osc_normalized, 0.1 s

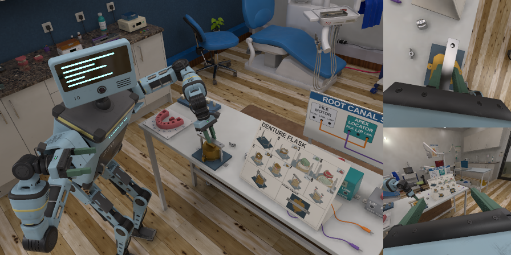R 326 -369 1274, 87 48 -7, 48 -86 13, 110. L 569 175 977, 31 -14 -94, -43 -90 -1, 26. Base. Camera 987 -943 1969, -34 72 -61, 93 35 -9

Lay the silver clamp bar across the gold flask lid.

[0.000, 0.000, 0.000, 0.000, 0.000, 0.000, -1.00, 0.001, 0.001, -0.015, 0.000, 0.000, 0.000, 0.99, 0.000, 0.000, 0.000]
